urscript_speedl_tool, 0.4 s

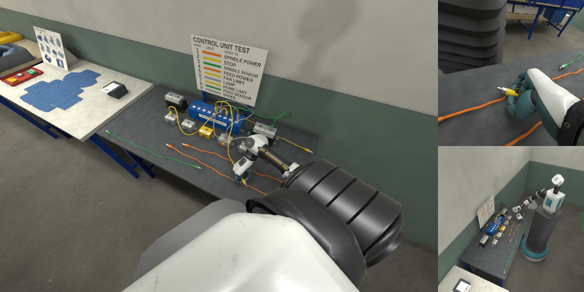R 125 717 275, 20 91 -36, -93 6 -36, 1, tips 18 37 105, 18 60 106, 6 45 63, -10 43 56, -22 42 50. Base. Head -33 55. Camera 730, 0 82 57, 100 0 0

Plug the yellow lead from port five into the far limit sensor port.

speedl(in_tool([-0.001, -0.001, -0.011, 0.00, 0.00, 0.00]), a=5)
rq_move(255)
set_thumb([0.000, 0.000, 0.000])
set_index([0.000, 0.000, 0.000])
set_middle([0.000, 0.000, 0.000])
set_ring([0.000, 0.000, 0.000])
set_little([0.000, 0.000, 0.000])
set_base([0.000, 0.000, 0.000])
set_head([0.00, 0.00])
